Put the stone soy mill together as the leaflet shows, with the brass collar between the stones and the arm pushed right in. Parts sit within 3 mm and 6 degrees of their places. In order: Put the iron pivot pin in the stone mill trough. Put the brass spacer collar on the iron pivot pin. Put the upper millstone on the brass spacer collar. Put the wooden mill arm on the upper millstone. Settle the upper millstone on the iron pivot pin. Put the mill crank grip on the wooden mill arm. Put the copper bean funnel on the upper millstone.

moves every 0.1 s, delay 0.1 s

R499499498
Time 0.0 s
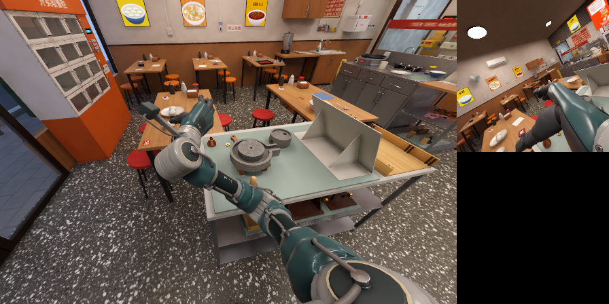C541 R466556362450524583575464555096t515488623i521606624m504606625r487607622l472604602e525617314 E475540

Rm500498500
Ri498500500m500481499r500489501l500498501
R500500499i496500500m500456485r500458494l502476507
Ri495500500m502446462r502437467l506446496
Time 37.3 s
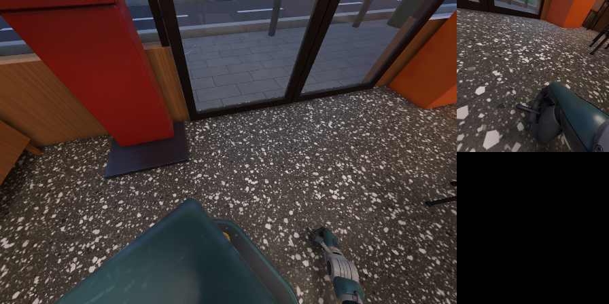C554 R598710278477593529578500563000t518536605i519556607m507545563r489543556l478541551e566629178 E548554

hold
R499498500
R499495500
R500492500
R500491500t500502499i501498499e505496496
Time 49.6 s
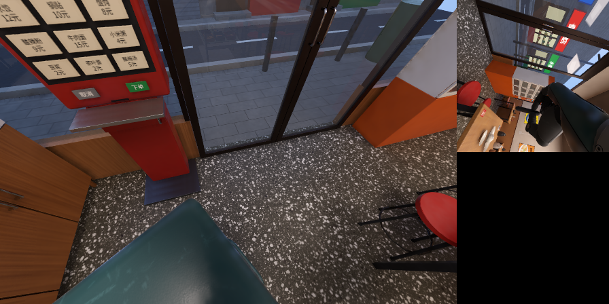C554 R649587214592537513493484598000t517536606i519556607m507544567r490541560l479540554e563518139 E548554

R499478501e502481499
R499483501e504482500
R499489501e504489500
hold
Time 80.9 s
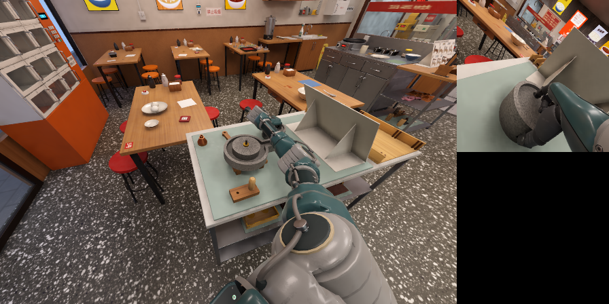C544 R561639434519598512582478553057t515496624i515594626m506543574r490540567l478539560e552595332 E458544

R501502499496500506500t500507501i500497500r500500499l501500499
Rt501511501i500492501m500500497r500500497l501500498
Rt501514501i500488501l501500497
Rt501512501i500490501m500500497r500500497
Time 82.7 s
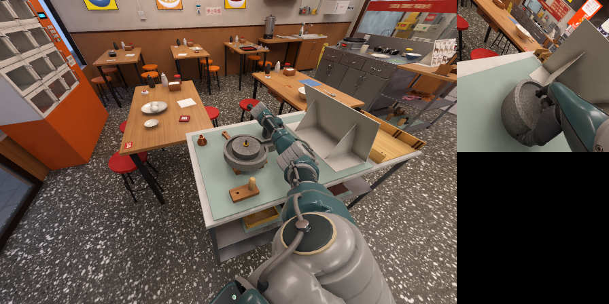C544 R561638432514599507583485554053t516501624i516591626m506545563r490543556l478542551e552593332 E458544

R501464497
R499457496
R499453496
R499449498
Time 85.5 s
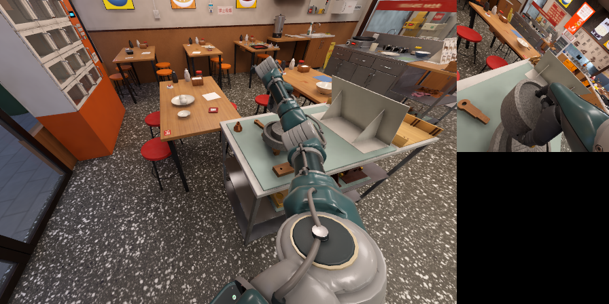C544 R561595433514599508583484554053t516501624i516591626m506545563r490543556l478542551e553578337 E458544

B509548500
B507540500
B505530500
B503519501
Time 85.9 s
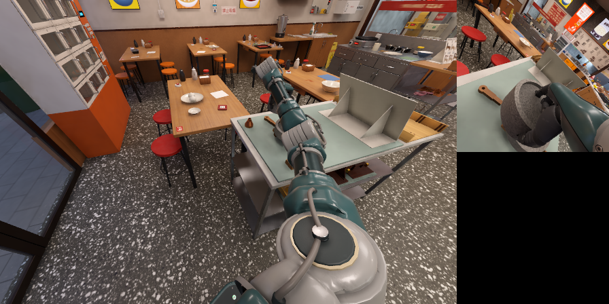C544 R562595433514599508583484554053t516501624i516591626m506545563r490543556l478542551e553578337 E458544

hold
hold
hold
hold
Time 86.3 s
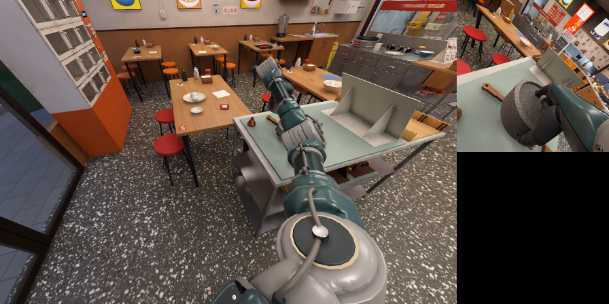C545 R561595433514599508583484553053t516501624i516592626m506545563r490543556l478542551e552578336 E458544

hold
hold
hold
hold
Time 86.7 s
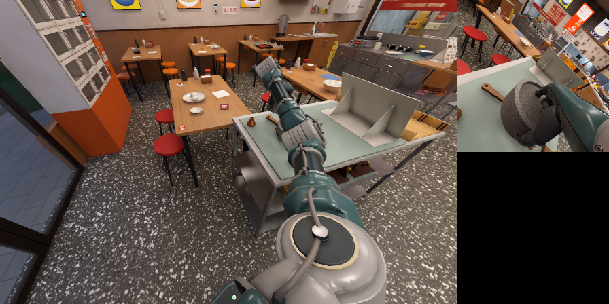C544 R561595432514599508583484554053t516501624i516592626m506545563r490543556l478542551e552578336 E458544

hold
hold
hold
R505494495501501499500
R512495493501503499500
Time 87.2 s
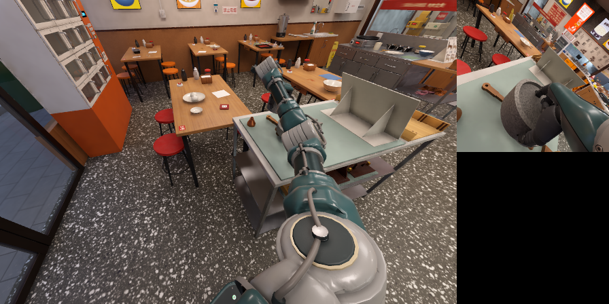C545 R562595432514599508583484553053t516501624i516591626m506545563r490543556l478542551e553578336 E458544

R521495491501506499500
R527496489501508499500
R534497487501510499500
R539498486501511498500
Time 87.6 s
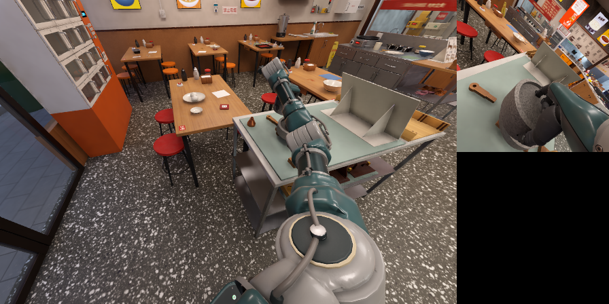C545 R572596429514599506588484544053t516501624i516591626m506545563r490543556l478542551e557577335 E458544

R537498486501510498500
R530497488501509498500
R521496490501506499500
R514494492501504499500
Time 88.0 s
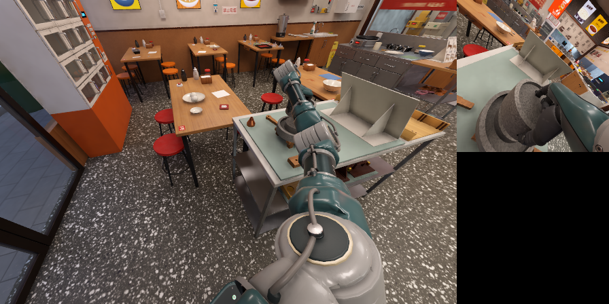C544 R586598426516599504593484533053t516501624i516592626m506545563r490543556l478542551e560576333 E458544

R508494494501503499500
R504494495
hold
hold
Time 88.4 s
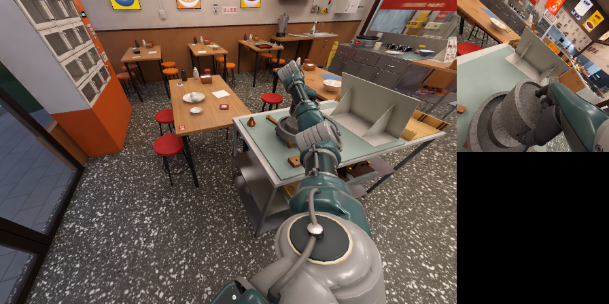C544 R588598425516599504594484530053t516501624i516592626m506545563r490543556l478542551e561576333 E458544

hold
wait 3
R500493495
R500492494
hold
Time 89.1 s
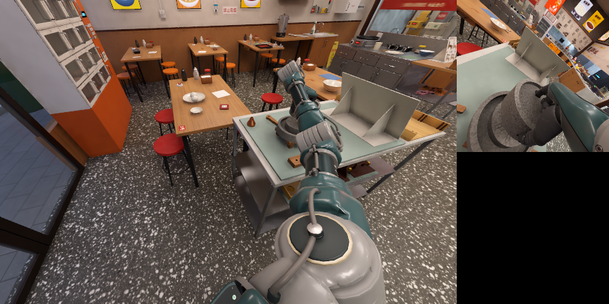C544 R588598425516599504594484530053t516501624i516592626m506545563r490543556l478542551e562576332 E458544

hold
hold
R497499496500500497500
R496504496500500496500
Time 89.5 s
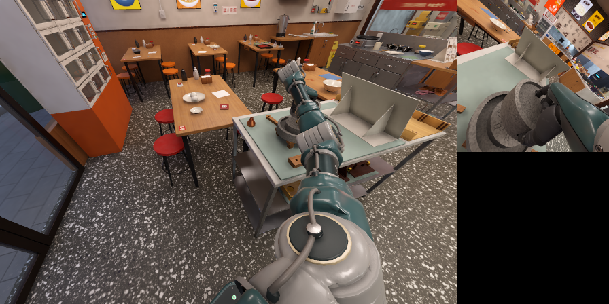C544 R588598425516599504594484530053t516501624i516592626m506545563r490543556l478542551e562577332 E458544

R495507496
R497505496501501498500
R498505496
R499504496501500498500
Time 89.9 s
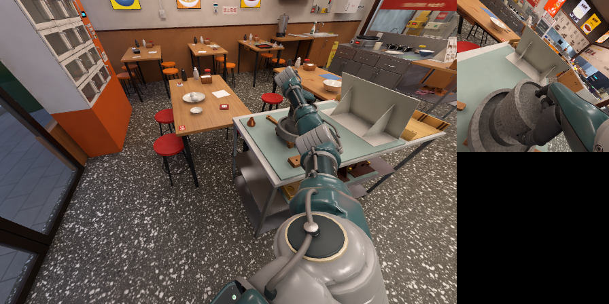C544 R587604425519598503594481530053t516501624i516591626m506545563r490543556l478542551e561579332 E458544

R499505496
R500505496
R500505496
R500504496
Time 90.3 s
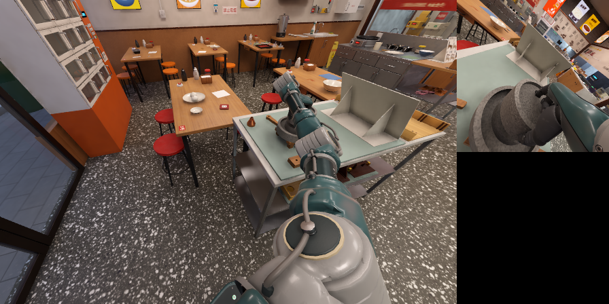C544 R587609425519598504593480530053t516501624i516591626m506545563r490543556l478542551e562581331 E458544

R499501496
R499498496
R499495496
hold
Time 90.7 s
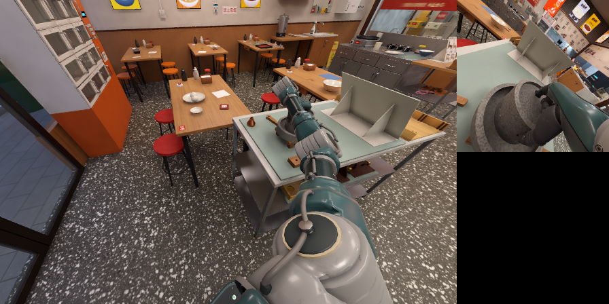C544 R587612425519598504593481530053t516501624i516591626m506545563r490543556l478542551e562582331 E458544

hold
hold
hold
R500493497500500499500
R501494497
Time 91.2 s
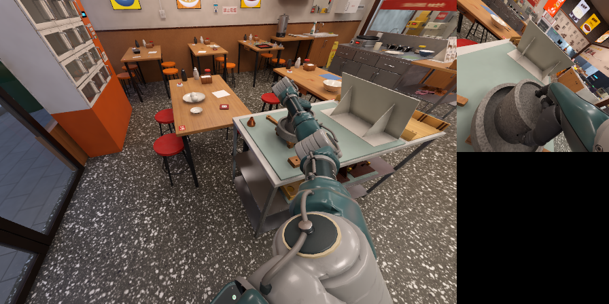C544 R587612425519598503593481530053t516501624i516591626m506545563r490543556l478542551e562582331 E458544

hold
R499495497
hold
hold
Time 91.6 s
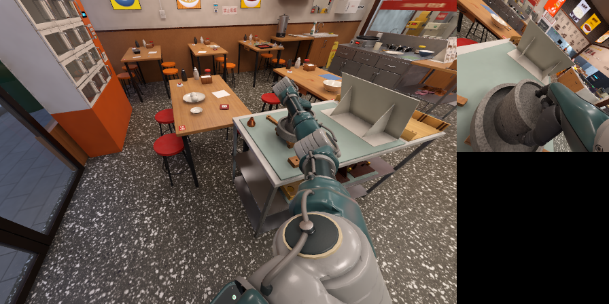C544 R588612425519598503593481530053t516501624i516592626m506545563r490543556l478542551e561582332 E458544

R499495497500499499500
hold
hold
R500500496500500500500t501528499i501473499
Rt500509501i500491501
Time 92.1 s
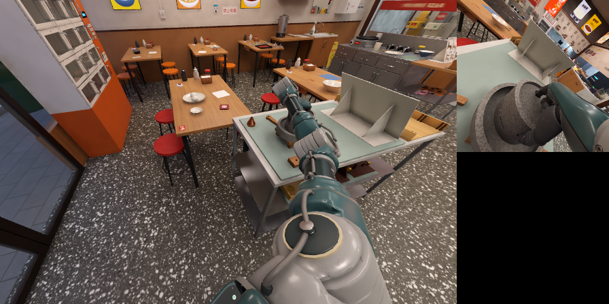C544 R588612425519598503593481531053t516501624i516592626m506545563r490543556l478542551e562582332 E458544

Rt500499500i500501500
Rt500499500
Rt500499500i500501500
Rt500498500i500501500
Rt500497500i500502500
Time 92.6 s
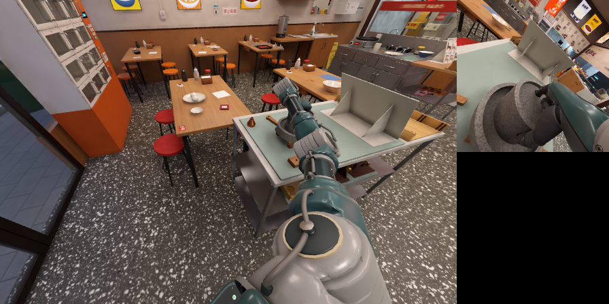C544 R588612426519598503593481531059t516496624i516596625m506545563r490543556l478542551e562582333 E458544

hold
R499500498501500499500
R499497498502500495500
R498494497504500490500t500501500
R497492497505500485500
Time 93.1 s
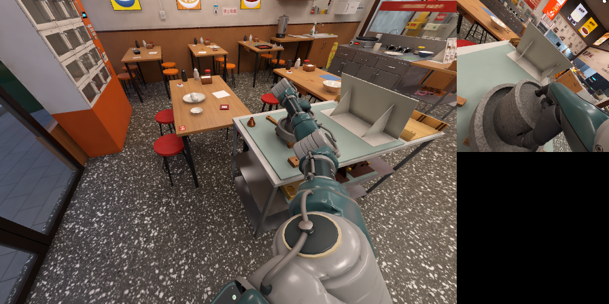C544 R588611426526596505592474530061t516495624i516597625m506545563r490543556l478542551e562583332 E458544

R495490496505500484500t499505501i499496500m500498512r500498510l501497509
R488482494504500488500t499510501i499492501m500498511l501497508
R483475492503500493500t499513501i499490501m500500506r500499505l501498504e501495502
R486473493t499501500i499500500m500501503r500500502l500500502
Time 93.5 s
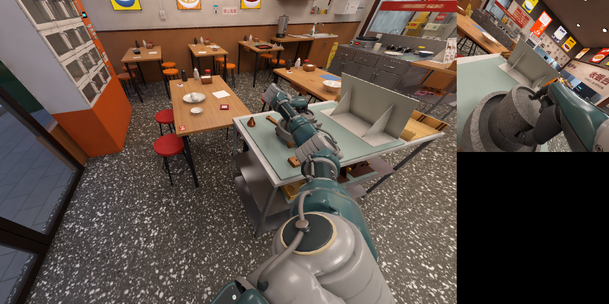C544 R584604424542590511585456528047t515504625i515589626m506543573r490541565l479539558e564584331 E458544

R493476495t500496500m500500502
R497484497i500505499
R499491498
hold
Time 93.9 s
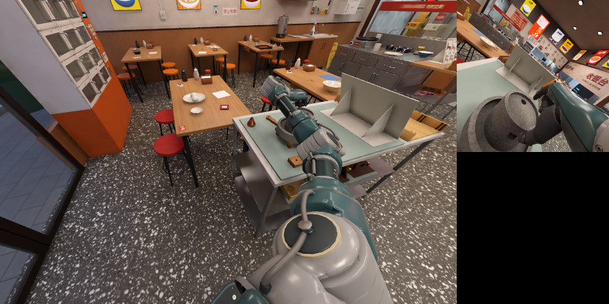C544 R582597424543590511585456528053t515500625i515593625m506543575r490540566l478539559e564581332 E458544

hold
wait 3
R500492498
R500483498
R500473498
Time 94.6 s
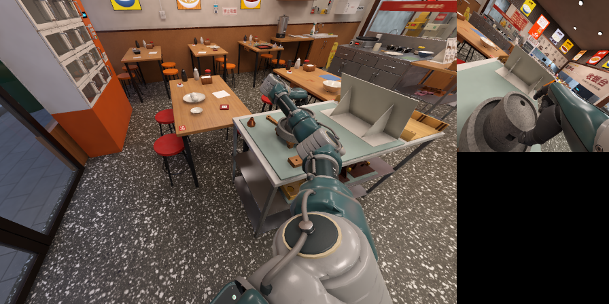C544 R582594424543590511585456528053t515500625i515593625m506543575r490540566l478539559e563580332 E458544

R500468498
R500470498
R500478498
R500489498
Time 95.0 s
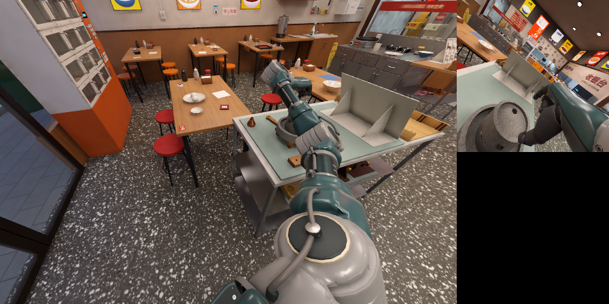C544 R582583424543590511585456528053t515500625i515594625m506543575r490540566l478539559e562577334 E458544

hold
R499499498
hold
hold
R500499498
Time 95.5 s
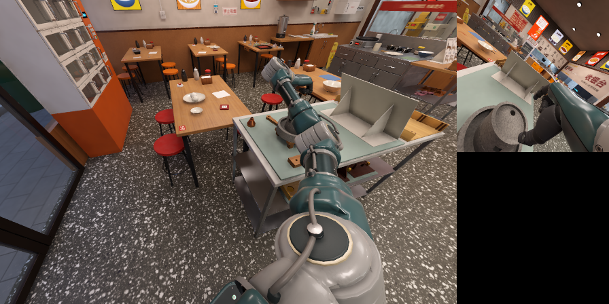C544 R582582424543590511585456528053t515500625i515594625m506543575r490540566l478539559e562577334 E458544

R500500499
hold
R500499499
hold
R500499498
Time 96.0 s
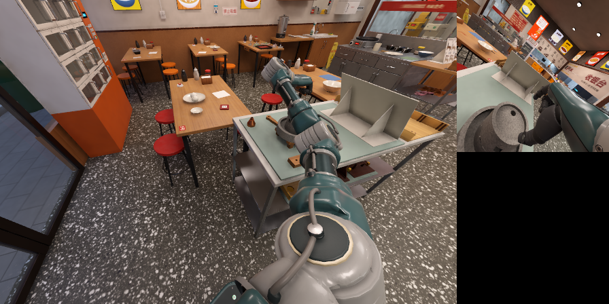C544 R582583424543590511585456528053t515500625i515594625m506543575r490540566l478539559e561576334 E458544

hold
B500499500
B498497502
B496494503
B494491505
B492487507
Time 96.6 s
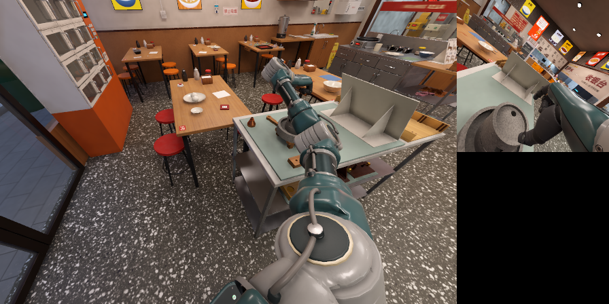C544 R582582424543590511585456528053t515500625i515594625m506543575r490540566l478539559e562576334 E458544

B490484509
B488481510
B487478512
B485475514
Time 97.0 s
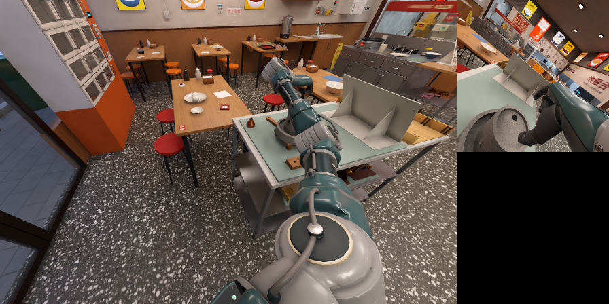C544 R582583424543590511585456528053t515500625i515594625m506543575r490540566l478539559e562577335 E458544

B484472515
B482469516
B480467518
B478464519
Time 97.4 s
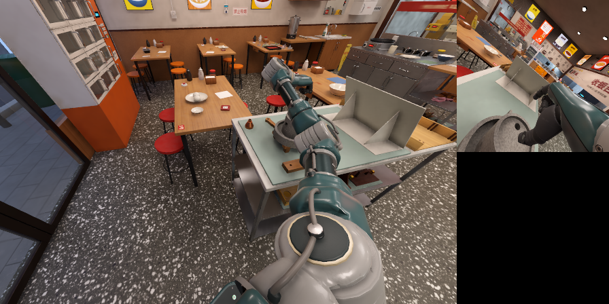C544 R582583424543590511585456528053t515500625i515594625m506543575r490540566l478539559e563577335 E458544

B477462520
B476460522
B475458523
B474456524
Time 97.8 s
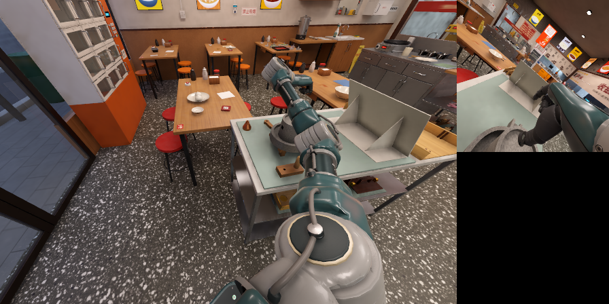C544 R582583424543590511585456528053t515500625i515594625m506543575r490540566l478539559e563577335 E458544

B473454524
B472452526
B471451526
B471450527
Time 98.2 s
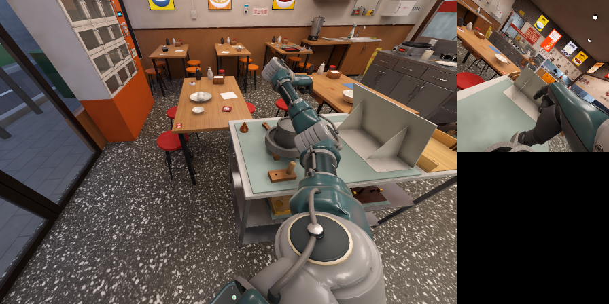C544 R582582424543590511585456528053t515500625i515594625m506543575r490540566l478539559e563577335 E458544

B470449527
B470448528
B469448528
B469448528
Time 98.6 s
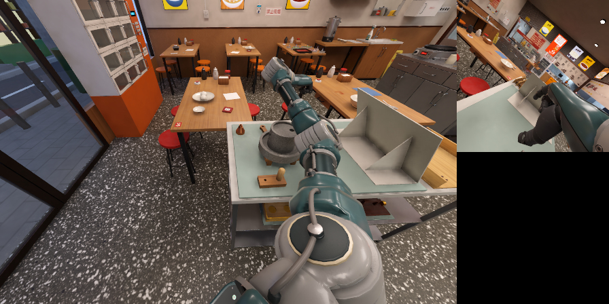C544 R582583424543590511585456528053t515500625i515594625m506543575r490540566l478539559e563577335 E458544

B469447528
B469447528
B469448528
B470449528
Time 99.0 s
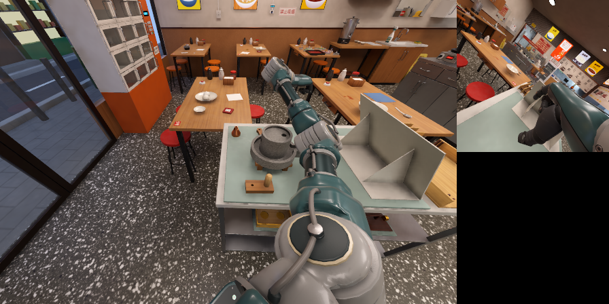C544 R582583424543590511585456528053t515500625i515594625m506543575r490540566l478539559e563577335 E458544

B471449528
B471450527
B471451526
B472452525
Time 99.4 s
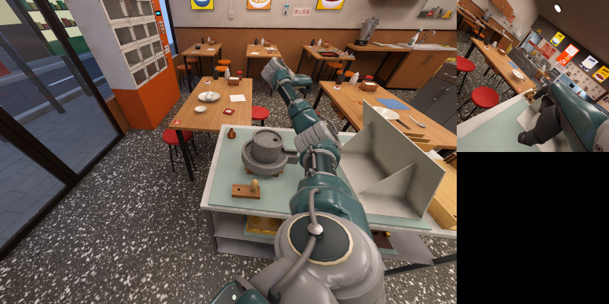C544 R582583424543590511585456528053t515500625i515594625m506543575r490540566l478539559e563577335 E458544

B473454525
B474456524
B475458523
B476460522
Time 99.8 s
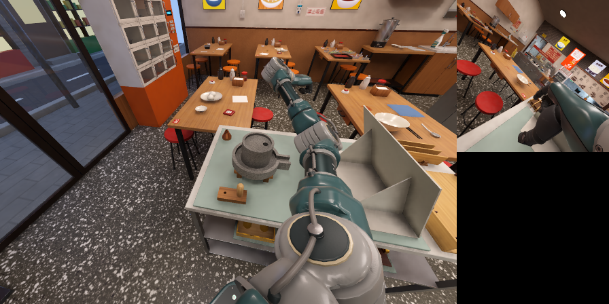C544 R582583424543590511585456528053t515500625i515594625m506543575r490540566l478539559e562577335 E458544

B477462521
B478464519
B480467517
B482470516
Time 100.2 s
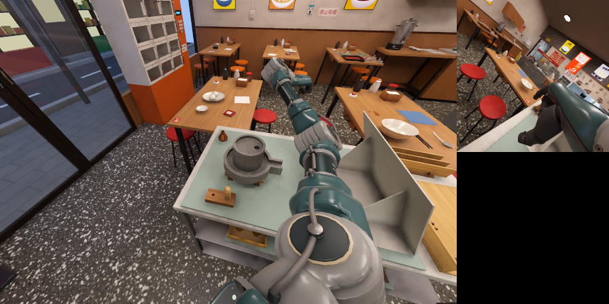C544 R582583424543590511585456528053t515500625i515594625m506543575r490540566l478539559e562577335 E458544

B483472515
B485475514
B487478512
B489481510
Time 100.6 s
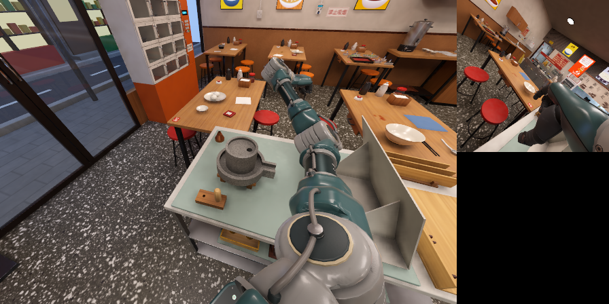C544 R582583424543590511585456528053t515500625i515594625m506543575r490540566l478539559e561577335 E458544

B490484509
B492488507
B494491505
B496494503
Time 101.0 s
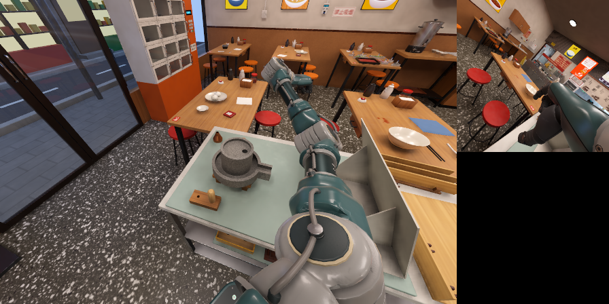C544 R582583424543590511585456528053t515500625i515594625m506543575r490540566l478539559e561577334 E458544

hold
hold
hold
hold
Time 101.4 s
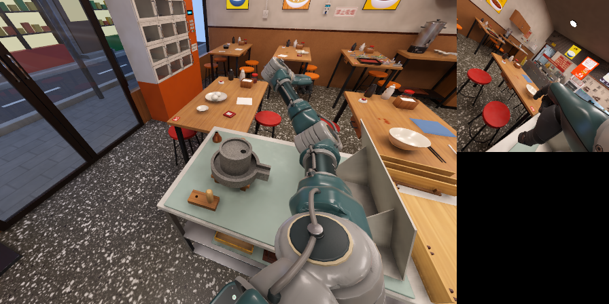C544 R582582424543590511585456528053t515500625i515594625m506543575r490540566l478539559e561577334 E458544

hold
R494504497499493500500i500498500
R487510497497486499500t500506500i500492500
R483513496495481499500t500511500i500487500
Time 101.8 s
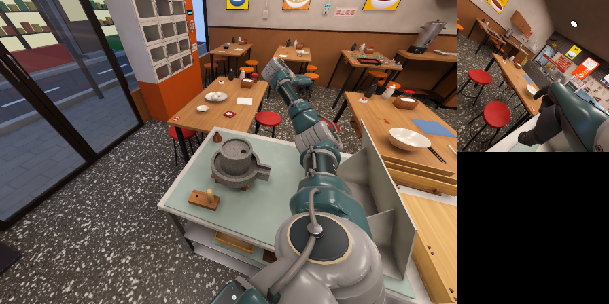C544 R580584424542590513583456534052t515500625i515592625m506543575r490540566l478539559e565578332 E458544

R480515496494479499500t500510500i500494500
R476518495494475499500t500503500i500495500
R473521495493472499500t500502500
R472521495492470499500t500502500
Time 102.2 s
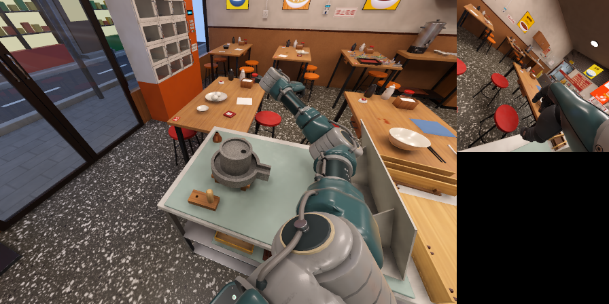C544 R571592423539590518566458563038t515510625i515582625m506543575r490540566l478539559e576576325 E458544

R471521496492470499500t500503500
R471521496493469500500t500501500i500497500
R471522496492469500500t500506499i500492499m500500498r500500499l501500499
R471521496492470500500t500500499i500499500m500500499r500500501l501500500
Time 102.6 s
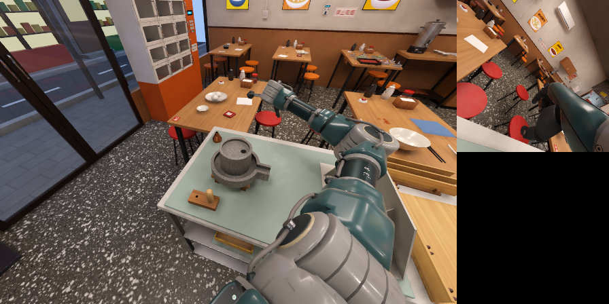C544 R559601422532592524532466589033t515512625i515579625m506543575r490540566l478539559e585563319 E458544

R471522497492470500500t499500500i500503500r500500501e504475495
R472522497493470500500t500498500m500500501e503488496
R473521497493469499500e501500499
R473521497493469499500e499510502
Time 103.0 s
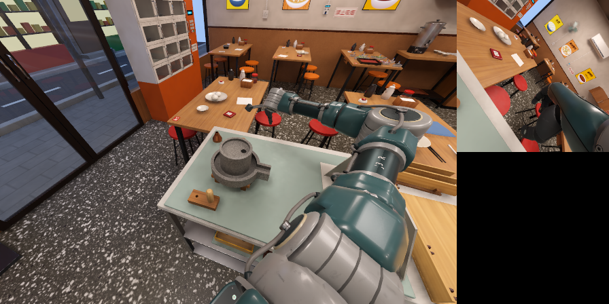C544 R547611421523594525490477597033t515513624i515580625m506543574r490540566l479539559e586556318 E458544

R472522498493470499500
R472522498492470499500
R473522498492470499500
R473522497493470499500
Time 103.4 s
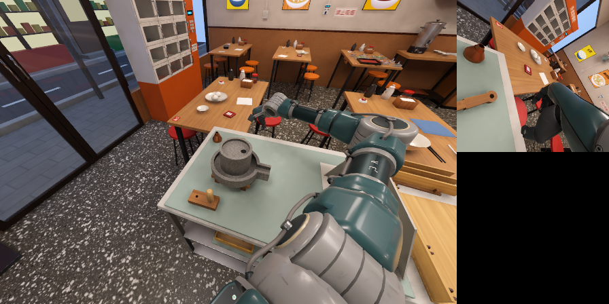C544 R535621421515597522450489586033t515513624i515580625m506543574r490540566l479539559e583568320 E458544

R472522497493470499500
R472521497493470499500
R474520497493472499500
R480516497495478499500
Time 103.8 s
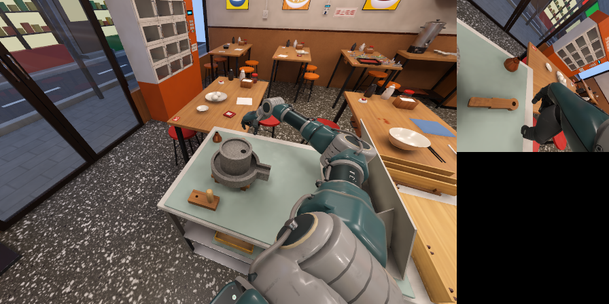C544 R523630420508598516418497558033t515513624i515580625m506543574r490540566l479539559e572584326 E458544

R486510497497485499500
R492504497498491500500
R496502497499496500500
hold
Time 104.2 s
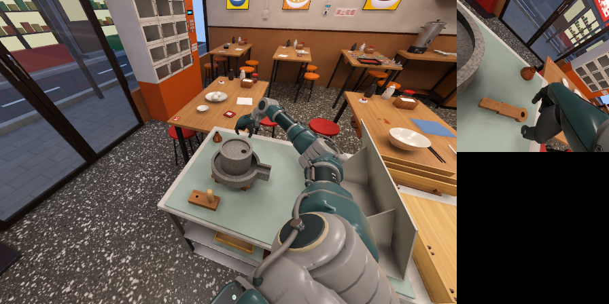C544 R517634419505599513409499541033t515513624i515580625m506543574r490540566l479539559e565588329 E458544

hold
hold
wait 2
R501504499t500502500i500499500
R502510500500499500500t500508500i500493500m500500499r500500499l500500499
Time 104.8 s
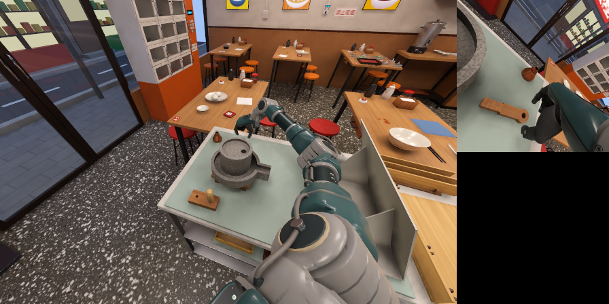C544 R518635419506599513409500541033t515514624i515580625m506543574r490540566l479539559e565588329 E458544

R502516500t500503500i500498500m499500500r500499500l500499500
R502517500t500505500i500495500m500500499r500500499
R502516499501500499500t500499500i500501500m500500501r500500501l500500501
R501512499t500501500i500498500
